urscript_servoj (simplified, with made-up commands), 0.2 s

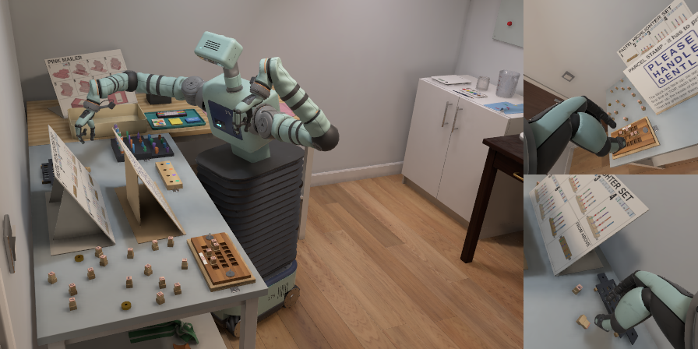R joints 73 79 -44 104 100 -83 63, 592 -287 140, -7 8 -99, 99 10 -7, 15, tips 12 20 105, 12 58 105, 6 36 62. L joints 29 98 43 110 -132 134 162, 400 400 361, 1 0 -100, -100 0 -1, 10, tips 13 -23 105, 13 -56 106, 6 -36 62. Torso joints 140. Base. Camera 1427 1554 970, -63 -64 -44, -73 68 5
right: servoj([1.2759, 1.3831, -0.7670, 1.8081, 1.7410, -1.4435, 1.1063])
right: rq_move(207)
right: set_thumb([0.012, 0.020, 0.105])
right: set_index([0.012, 0.058, 0.105])
right: set_middle([0.006, 0.036, 0.062])
left: servoj([0.4985, 1.7078, 0.7450, 1.9245, -2.2988, 2.3375, 2.8295])
left: rq_move(223)
left: set_thumb([0.013, -0.023, 0.105])
left: set_index([0.013, -0.056, 0.106])
left: set_middle([0.006, -0.036, 0.062])
set_torso([0.140])
set_base([0.000, 0.000, 0.0000])

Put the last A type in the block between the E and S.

right: servoj([1.2827, 1.4602, -0.8763, 1.7276, 2.0343, -1.2013, 0.8325])
left: servoj([0.4982, 1.7080, 0.7464, 1.9250, -2.2992, 2.3387, 2.8293])
left: rq_move(222)
left: set_index([0.013, -0.055, 0.106])
